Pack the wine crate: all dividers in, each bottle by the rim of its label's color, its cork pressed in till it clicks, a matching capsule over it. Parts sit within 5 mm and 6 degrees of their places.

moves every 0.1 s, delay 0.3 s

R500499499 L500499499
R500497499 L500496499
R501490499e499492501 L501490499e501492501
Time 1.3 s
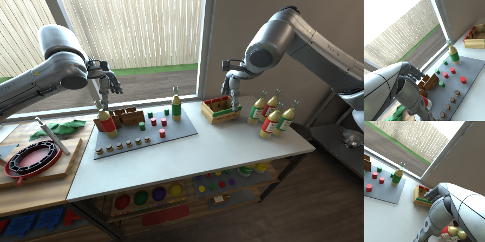C540 R545571365500600500501500600104t509490633i525612635m507613635r489613631e621549310 L432573370500600500499500400104t509510633i525388635m507387635r489387631e365557296

R501481498e500483500 L501481498e501482501
R501474498e499476500 L501474498e501476501
R500471498e499475501 L500471498e502475502
R500471499e498474501 L500470499e503475503
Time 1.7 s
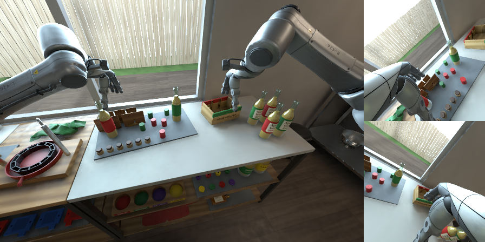C540 R545570365500600500501500600104t509490633i525612635m507613635r489613631e621551310 L432572370500600500499500400104t509510633i525388635m507387635r489387631e365558296

R500474499e499476501 L500473499e502477503
R501479499e499481501 L500480499e502482502
R501487499e500488501 L500488499e501487501
Re499494501
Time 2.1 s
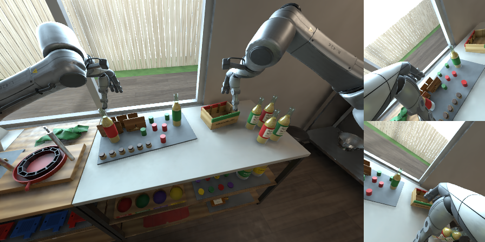C540 R545569365500600500501500600104t509490633i525612635m507613635r489613631e621550311 L432571370500600500499500400104t509510633i525388635m507387635r489387631e365557297

L501499498
hold
hold
hold
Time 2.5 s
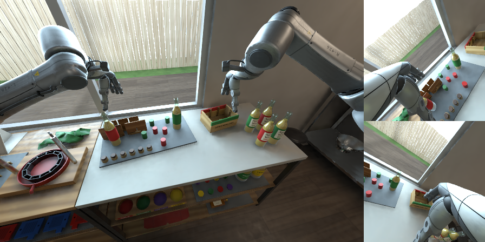C540 R545571365500600500501500600104t509490633i525612635m507613635r489613631e621550310 L432573370500600500499500400104t509510633i525388635m507387635r489387631e364557296

R500499498 B501498500
B504492501
B509483502
B514474503
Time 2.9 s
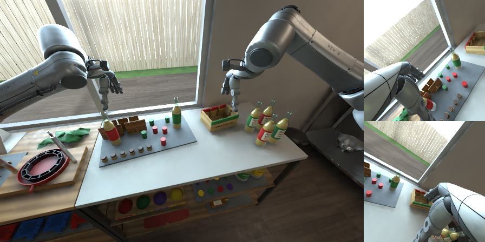C540 R545571365500600500501500600104t509490633i525612635m507613635r489613631e621549310 L432572370500600500499500400104t509510633i525388635m507387635r489387631e365557296

B519466503
B523458504
B527451505
B530445506
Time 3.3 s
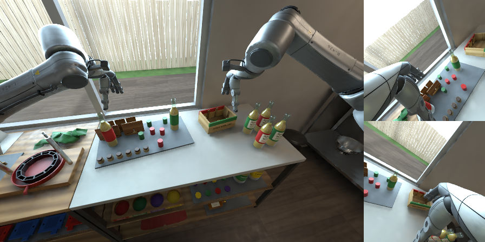C540 R546570366500600500501500600104t509490633i525612635m507613635r489613631e621549310 L433572370500600500499500400104t509510633i525388635m507387635r489387631e365557297

B532441506
B533439506
B534436507
B535436507
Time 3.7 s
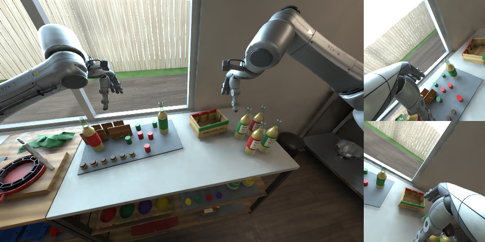C540 R545571365500600500501500600104t509490633i525612635m507613635r489613631e619549309 L432572370500600500499500400104t509510633i525388635m507387635r489387631e362557295

B534438506
B532440506
B530444506
B528449505
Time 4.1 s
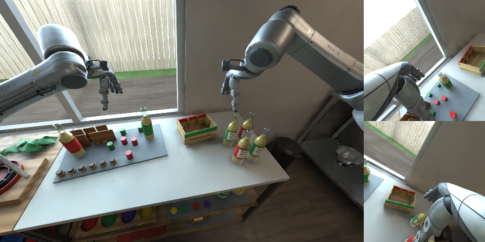C540 R545571365500600500501500600104t509490633i525612635m507613635r489613631e621549310 L432572370500600500499500400104t509510633i525388635m507387635r489387631e365557296

B524456504
B520463504
B515472503
B511481502
